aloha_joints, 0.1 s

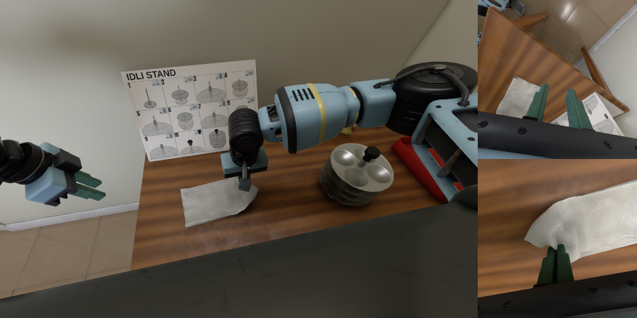R joints 107 26 -105 108 82 -76 82, 424 -83 80, 0 -1 -100, -2 100 -1, 3. L joints 108 69 -91 124 90 -73 -12, 419 271 174, 12 -24 -97, 91 41 1, 29. Torso joints 456. Base. Camera 156 -15 563, 58 -12 -80, -20 -98 0
[1.891, 1.210, -1.590, 2.161, 1.574, -1.271, -0.202, 0.27, 1.874, 0.452, -1.829, 1.877, 1.432, -1.326, 1.426, 0.03, 0.456, 0.000, 0.000, 0.000]

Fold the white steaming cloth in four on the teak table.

[1.891, 1.210, -1.590, 2.161, 1.574, -1.272, -0.202, 0.27, 1.904, 0.389, -1.821, 1.855, 1.466, -1.372, 1.432, 0.05, 0.456, 0.000, 0.000, 0.000]
